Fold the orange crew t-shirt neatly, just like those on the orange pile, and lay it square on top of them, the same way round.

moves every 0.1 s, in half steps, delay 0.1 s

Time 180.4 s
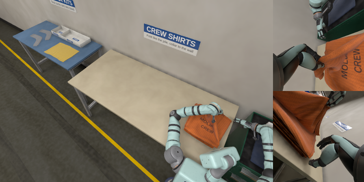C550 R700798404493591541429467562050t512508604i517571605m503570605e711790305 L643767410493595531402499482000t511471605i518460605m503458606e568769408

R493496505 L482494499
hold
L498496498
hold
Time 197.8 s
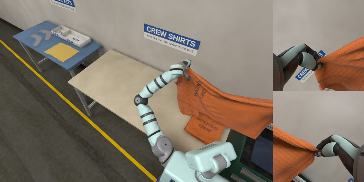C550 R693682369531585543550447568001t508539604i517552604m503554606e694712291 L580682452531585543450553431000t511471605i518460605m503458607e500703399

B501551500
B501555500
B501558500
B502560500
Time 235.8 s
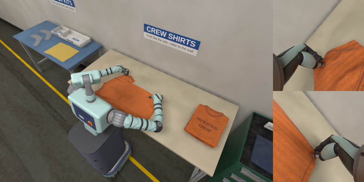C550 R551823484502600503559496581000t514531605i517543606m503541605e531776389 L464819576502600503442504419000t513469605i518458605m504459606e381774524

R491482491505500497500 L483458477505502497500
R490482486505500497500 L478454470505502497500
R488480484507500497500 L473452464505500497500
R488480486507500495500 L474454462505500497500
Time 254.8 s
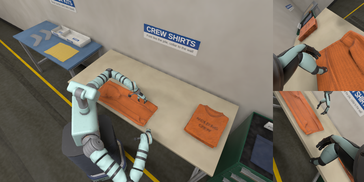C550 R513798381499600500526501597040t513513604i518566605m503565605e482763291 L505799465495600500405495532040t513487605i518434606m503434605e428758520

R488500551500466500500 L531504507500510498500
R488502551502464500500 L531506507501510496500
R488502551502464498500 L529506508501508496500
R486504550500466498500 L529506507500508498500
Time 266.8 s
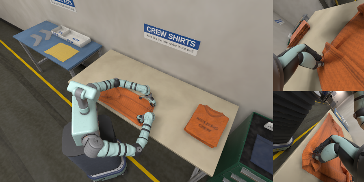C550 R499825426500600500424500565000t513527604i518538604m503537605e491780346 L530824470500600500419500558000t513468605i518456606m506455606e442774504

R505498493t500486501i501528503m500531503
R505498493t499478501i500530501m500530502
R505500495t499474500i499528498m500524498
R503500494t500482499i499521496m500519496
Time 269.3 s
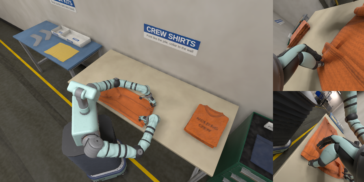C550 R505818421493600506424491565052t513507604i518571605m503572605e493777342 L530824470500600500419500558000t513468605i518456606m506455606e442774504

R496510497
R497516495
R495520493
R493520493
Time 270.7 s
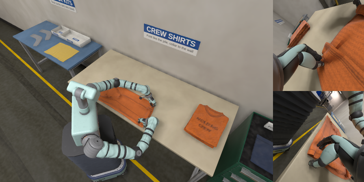C550 R504825420494600505424492565051t512507604i518571605m503571605e491781341 L530824470500600500419500558000t513468605i518456606m506455606e442774504

R491506503i500495500m500495500
R491506505500500500500i500495500m500495500
R491506505i500495500m500495500
R491506503t501501500i500495500m500495500
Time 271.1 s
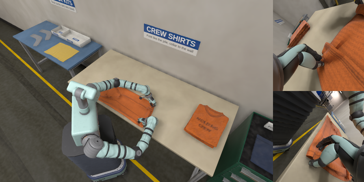C550 R502825421494600505424492565044t512509604i517565605m503565605e491781341 L530824470500600500419500558000t513468605i518456606m506455606e442774504

R491504503500500500500i500496500m500495500
R491504503i500496500m500495500
R493504503i500496500m500496500
R493504503i500497500m500496500
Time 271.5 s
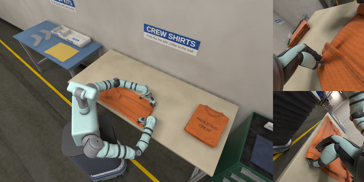C550 R501825422494600505424492565038t513508604i517559605m503559605e491781342 L530824470500600500419500558000t513468605i518456606m506455606e442774504

R491504503498500498500i500497501m500496501
R491504503i500497501m500496501
R493504503i501497501m500496501
R493504503i501497501m500496501
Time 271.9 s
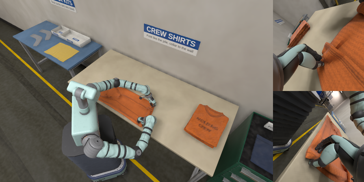C550 R500825423495600505424493565032t513508604i517552605m503553605e491782342 L530824470500600500419500558000t513468605i518456606m506455606e442774504

R493504503498500498500i500497501m500496501
R493504503i500497500m500496500
R494506501i500496500m500496500
R494506501i500497501m500496501
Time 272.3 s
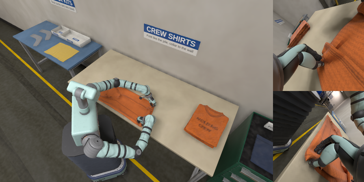C550 R499825424496600504424494565025t513509604i517546604m503546605e491782343 L530824470500600500419500558000t513468605i518456606m506455606e442774504

R496504501498500500500i500498501m500497501
Ri500497501m500496501
Ri501497499m500496500
R499506496i500497499m500496500
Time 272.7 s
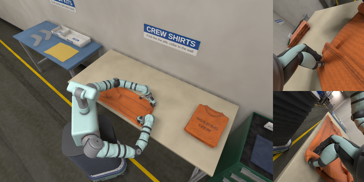C550 R498825424495600504424494565020t513508604i517541605m503541605e491782343 L530824470500600500419500558000t513468605i518456606m506455606e442774504

Rt501518499i499495498m500497499
Rt502530495i498490495m501495497 L498498498
Rt503537489i498485490m501492495
Rt503531489i498484490m501491496
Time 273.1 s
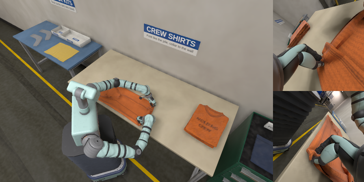C550 R498825424496600504424494565004t513519604i517535603m504537603e490782343 L530824470500600500419500558000t513468605i518456606m506455606e442774504

Rt503531489
hold
Rt503532488
Ri497484490
Rt503532487
hold
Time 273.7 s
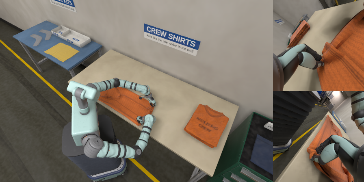C550 R498825424496600504424494565003t513521604i517536603m503536604e490782343 L530824470500600500419500558000t513468605i518456606m506455606e442774504

hold
R498494500497500495500t503532487 L498496500
R496486501493500493500 L498492500
R493482503 L496486499502500502500
R494478501t503532487 L494480501
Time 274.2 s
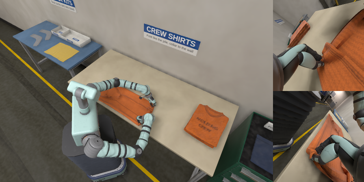C550 R498824424499600501424499565003t513521604i518536603m503536604e491780344 L530823470500600500419500558000t513468605i518456606m506455606e442774504

R496476499502500500500 L494476501
R494476501 L494474499502500502500
R491474503502500502500 L494472501
R491472505 L491470503502500502500
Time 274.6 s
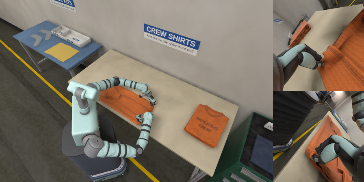C550 R497819425499600501424498565002t513521604i518536603m503536605e493778343 L529819471498600501419498558000t513468605i518456606m506455606e442771506

R489468506502500502500 L489470504
R487466506502500502500 L487468506502500502500
R485464508502500502500 L484464510
R484466510504500503500 L482464509502500502500
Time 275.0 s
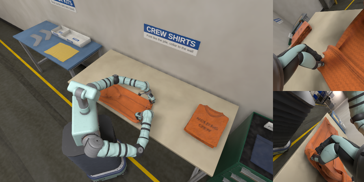C550 R494812427497600502424496565002t513521604i518536603m503536605e494776344 L527812473497600503419496558000t513468605i518456606m506455606e441768509

R489478504 L487476504
R496490499
hold
R498498498
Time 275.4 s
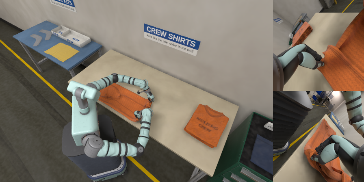C550 R493809428496600504424495565002t513521604i518536603m503536605e495774344 L525809474496600503419495558000t513468605i518456606m506455606e440765511

L498496498
hold
hold
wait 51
R489480504 L489478504
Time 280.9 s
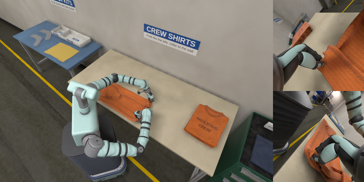C550 R493809428496600504424495565002t513521604i518536603m503536605e495774344 L525809474496600503419495558000t513468605i518456606m506455606e440765511

R478460513502500502500 L478460513502500502500
R471452518 L471454518503500505500
R466452521502500502500 L469452519
R464452523503500505500 L464450521502500502500
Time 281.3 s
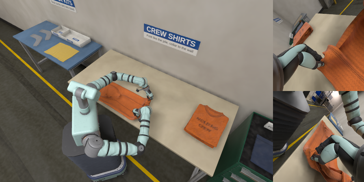C550 R489802431495600504424493565002t513521604i518536603m503536605e496771346 L521802477494600504419493558000t513468605i518456606m506455606e437761514

R462450525 L462448525501500504500
R458446526504500503500 L460446526501500504500
R455446530503500505500 L455444530503500505500
R448446533 L451444531
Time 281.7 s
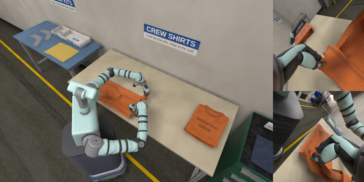C550 R481791437493600506425491565002t513521604i518537603m503536605e497766351 L513791482493600506419491558000t513468605i518456606m506455606e430753520

R447446532504500503500 L448444533501500504500
R444446536 L444444538503500505500
R442446538503500505500e490480549 L441446540503500505500
R437448541503500505500 L439448539501500506500
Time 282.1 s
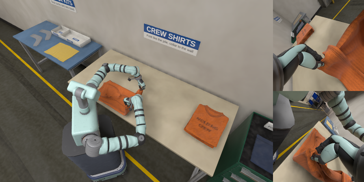C550 R469780446491599508425488565002t513522604i518537604m503537605e497760360 L502780491490599508419488557000t513468605i518456606m506455606e420744525

R437450543503500505500 L437450541501500506500
R435454543505500505500 L433450544503500505500
R433456544 L430452546503500505500
R431460544504500503500 L430460546501500506500
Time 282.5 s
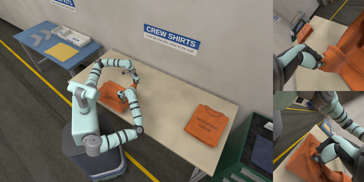C550 R455769456487599510425484564002t513522604i518537604m503537605e494754372 L488769501488599510419484557000t512468605i518456606m506455606e406733528

R435466541506500503500 L435466543501500506500
R460480524504500503500 L460478524
hold
R501498496
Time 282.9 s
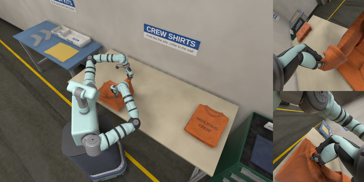C550 R442763465486598512425482564002t513522604i518537604m503537605e489749382 L475763509485598511420482557000t512468605i518456606m506455606e393723526

hold
L498496500
hold
R494496499
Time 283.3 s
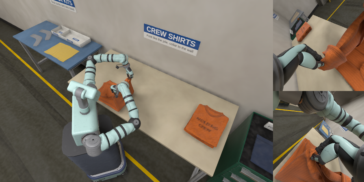C550 R443763465485598512425481564002t513522604i518537604m503537605e489750382 L476763509484598511420481557000t512468605i518456606m506455606e393723526

hold
hold
R499498496
hold
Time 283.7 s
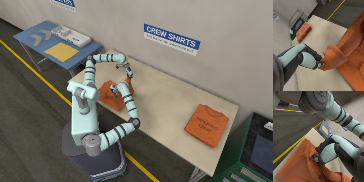C550 R442763465485598512425481564002t513522604i518537604m503537605e489749382 L475763510484598511420481557000t512468605i518456606m506455606e393723526

hold
hold
R498496498
hold
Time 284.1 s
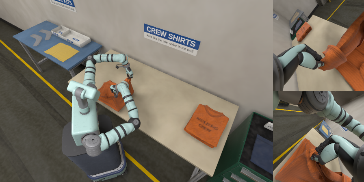C550 R442763465485598512425481564002t513522604i518537604m503537605e489750382 L475763510484598511420481557000t512468605i518456606m506455606e393723526

hold
R501496496 L501496496 B499501500
R501496494 L501496494
R501498494 L501496494 B498502500
R503498492 L503496494 B498503500
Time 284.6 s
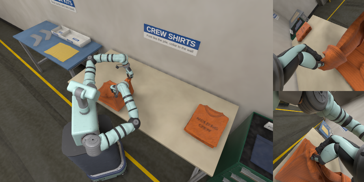C550 R442763465485598512425481564002t513522604i518537604m503537605e489749382 L475763509484598511420481557000t512468605i518456606m506455606e393723526

R505496493 L505498495 B497503500
R507496493 L507498493 B497503500
R507498491 L508496489 B496504500
R510498489 L510496489 B495505500
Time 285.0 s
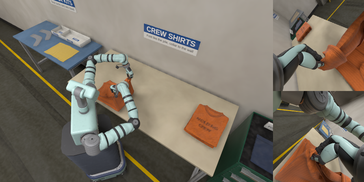C550 R442763465485598512425481564002t513522604i518537604m503537605e488750382 L475763510484598511420481557000t512468605i518456606m506455606e393725528

R510496489 L508496489 B495505500
R510496489 L510496489 B495506500
R512498488 L512496488 B494507499
R514498488 L514496488 B494507499
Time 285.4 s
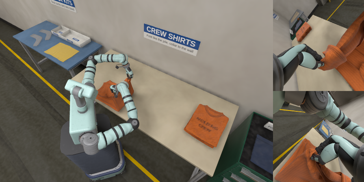C550 R442763465485598512425481564002t513522604i518537604m503537605e486750382 L475763509484598511420481557000t512468605i518456606m506455606e394727530

R514496486 L514496488 B494507500
R517496484 L517496484 B493508500
R517498484 L517496484 B492508500
R517498484 L517496484 B492508500
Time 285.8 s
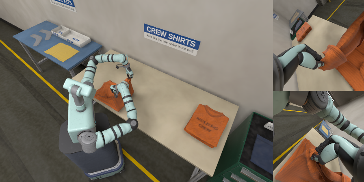C550 R442763465485598512426481564002t513522604i518537604m503537605e484751381 L476763509484598511420481557000t512468605i518456606m506455606e395729533

R517496482 L517496482 B492509500
R521496483 L519496483 B491510500
R521498485 L521498485 B491510500
R521498483 L521498483 B491510500
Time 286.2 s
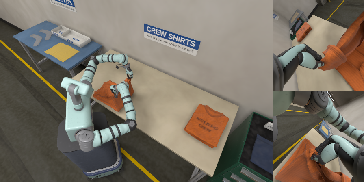C550 R442763465485598512426481564002t513522604i518537604m503537605e481751381 L475763509484598511420481557000t512468605i518456606m506455606e396732535

R523496481 L521496481 B490511500
R521496481 L523494479 B490511500
R521496481 L521496481500500498500 B490511500
R523496479 L523498481 B489511500
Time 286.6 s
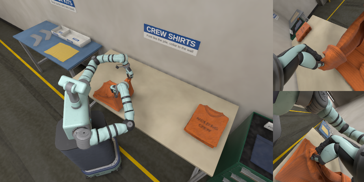C550 R442763465485598512426481564002t513522604i518537604m503537605e478752380 L475763509484598510420481557000t512468605i518456606m506456606e397734538

R523498479 L523496479 B489512500
R523498479 L523494479 B489512500
R525496482 L525498482 B489512499
R527496480 L525498480 B489512499
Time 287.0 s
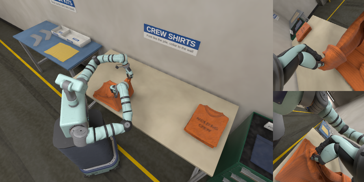C550 R442763465485598512425481564002t513522604i518537604m503537605e473752380 L475763509484598511420481557000t512468605i518456606m506456606e398735540

R526498478 L526496478 B489512500
R526498478 L526496478 B489512500
R523496479 L525496480 B488513500
R525496480 L525496480 B488513500
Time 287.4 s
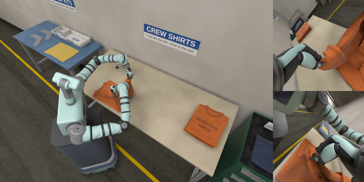C550 R442763464485598512426481564002t513522604i518537604m503537605e469752379 L475763509484598511420481557000t512468605i518456606m506456606e399736541

R525498480 L523496479 B489512500
R526498478 L526496478 B489512500
R528498478 L528496476 B488513500
R525496480 L526496478 B488513500
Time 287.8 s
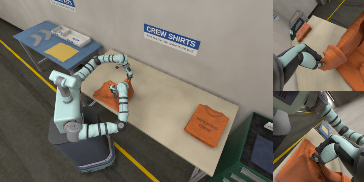C550 R442763464485598512426481564002t513522604i518537604m503537605e463752379 L475763509484598511420481557000t512468605i518456606m506456606e399737542

R523496481 L521496481 B489512500
R523496479 L523496481 B489512500
R526496478 L525496480 B489512499
R525498480 L526496478 B489512499
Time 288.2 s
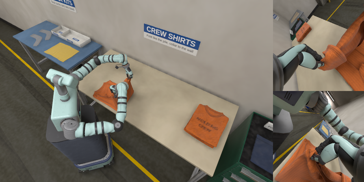C550 R441763464485598512426481564002t513522604i518537604m503537605e458752380 L475763509484598511420481557000t512468605i518456606m506456606e399737543

R523498479 L523496479 B489512500
R523496481 L521496481 B490511500
R523496481 L521496481 B490511500
R521498481 L523498481 B490511500
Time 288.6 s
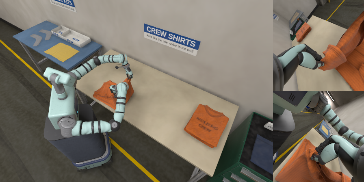C550 R441763464485598512426481564002t513522604i518537604m503537605e452751380 L475763508484598511420481557000t512468605i518456606m506456606e399737542

R521498481 L521496481 B491510500
R521496483 L519494481 B491510500
R519496483 L519496483 B491510500
R517496484 L519498485 B491509500
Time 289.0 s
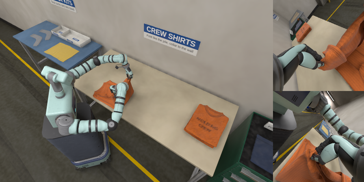C550 R441763464485598512426481564002t513522604i518537604m503537605e447751382 L475763508484598511420481557000t512468605i518456606m506456606e398737541

R517498484 L517496484 B492509500
R517498482 L517496484 B492509500
R518498487 L516498486 B492508500
R516496488 L514496486 B493508500
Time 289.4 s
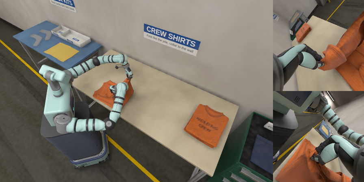C550 R441763464485598512426481564002t513522604i518537604m503537605e443750383 L474763508484598511420481557000t512468605i518456606m506456606e398737540

R512496486 L512494486 B494507500
R512498488 L512496490 B494506500
R512498488 L512498488 B494506500
R510496489 L510496489 B495506499
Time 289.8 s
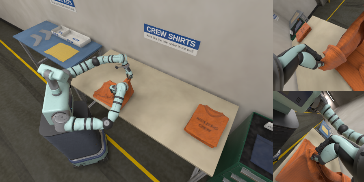C550 R441763464485598512426481564002t513522604i518537604m503537605e439750384 L474763508484598511420481557000t512468605i518456606m506456606e397736538

R507496491 L507496491 B495505499
R509498491 L507496491 B496505500
R507498491 L505496491 B496504500
R505498495 L505498493 B497503500
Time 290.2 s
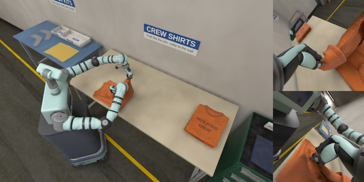C550 R441763464485598512426481564002t513522604i518537604m503537605e437749384 L474762508485598511420481557000t512468605i518456606m506456606e396736537

R503496494 L503498494 B498503500
R503496494 L503496496 B498503500
R503498496 L503496496
B499501500
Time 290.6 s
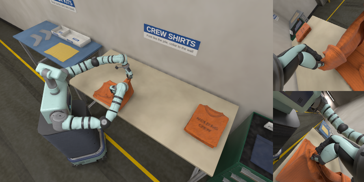C550 R441763464485598512426481564002t513522604i518537604m503537605e435749385 L474763508485598511420481558000t512468605i518456606m506456606e396736537

hold
hold
hold
hold
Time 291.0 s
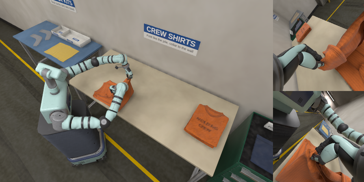C550 R441763464485598512426481564002t513522604i518537604m503537605e435749385 L474763508485598511420481558000t512468605i518456606m506456606e396735536

hold
R485500506 L487500506
R472502514502500500500 L478504515502500502500
R466506521 L471508520
R464510525502500502500 L466510523502500502500
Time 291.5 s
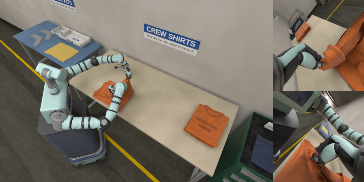C550 R437764466485598513426480564002t513522604i518537604m503537605e435750386 L472764510484598512421480557000t512468605i518456606m506456606e394736539

R462514526 L462514526
R457518528502500502500 L459518528502500502500
R453524531504500503500 L457522530501500504500
R450526533504500503500 L455526532501500504500
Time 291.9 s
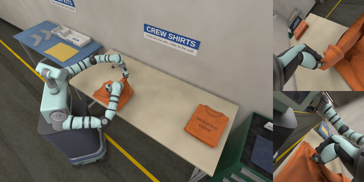C550 R429768473484598514426479564002t513522604i518537604m503537605e434754389 L463768517483598513421479557000t512468605i518456606m506456606e388739547

R448530535504500503500 L450530535501500504500
R446534536504500503500 L450534537501500504500
R444538538503500505500 L450538537503500505500
R446540538 L448540537503500505500
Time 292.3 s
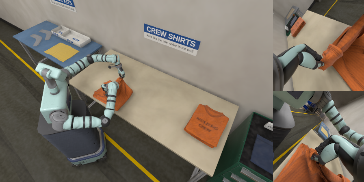C550 R417776482482597516426476563002t514522604i518537604m503537605e431762394 L453776525480597514421476557000t512468605i518456606m505456606e378743556

R446542534504500503500 L450542535501500504500
R446544534504500503500 L452544535501500504500
R450546533504500503500 L452546533503500505500
R453548531504500503500 L455548532503500505500
